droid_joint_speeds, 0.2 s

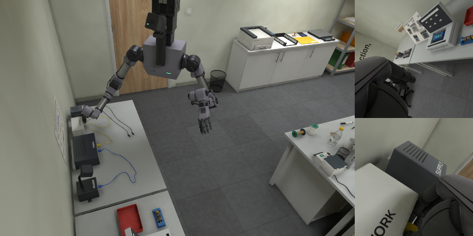R joints -3 31 60 1 -83 140, 230 -646 50, 5 -12 -99, -80 -59 3, 11, tips 14 34 124, 22 61 125, 5 60 126, -12 43 55, -28 40 51. L joints -2 32 142 4 -95 7, 416 401 427, 14 40 -90, -99 3 -14, 96, tips 15 12 123, 26 -105 124, 5 -106 125, -16 -106 122, -40 -102 103. Torso joints 602. Base. Camera 1657 444 1535, -75 -14 -65, -23 97 6

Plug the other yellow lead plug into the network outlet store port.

[0.00, -0.01, 0.00, -0.01, 0.00, 0.00, 1.00, -0.010, -0.063, 0.030, 0.003, 0.038, 0.016, 0.000, 0.035, 0.017, 0.000, 0.000, 0.000, 0.000, 0.000, 0.000, -0.01, 0.01, 0.00, 0.01, 0.00, 0.01, 0.00, 0.000, 0.000, 0.000, 0.000, 0.000, 0.000, 0.000, 0.000, 0.000, 0.000, 0.000, 0.000, 0.000, 0.000, 0.000, 0.000, 0.000, 0.000, 0.00]
